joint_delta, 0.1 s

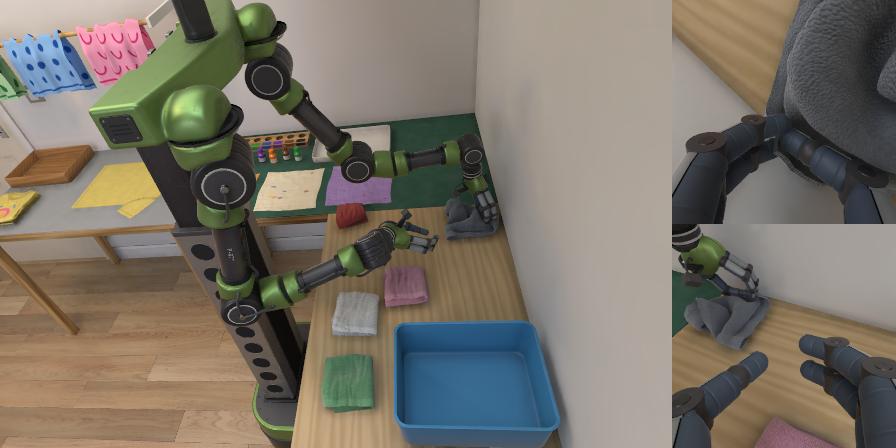R joints -18 -18 122 56 -65 48, 468 10 166, 77 40 -50, 48 -88 3, 25, tips 0 -21 145, 12 20 147, -12 20 147. L joints 6 24 70 -3 -88 -74, 665 206 46, 31 -55 -77, -23 75 -62, 0, tips 0 5 142, 12 -3 144, -12 -7 145. Torso joints 662. Base. Camera 446 -897 1062, -18 73 -66, 98 9 -17

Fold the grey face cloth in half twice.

R500500500500500500501t500499500i500500500m500500501 L502499505506493509500t500491496i500505498m500510496 B500500500
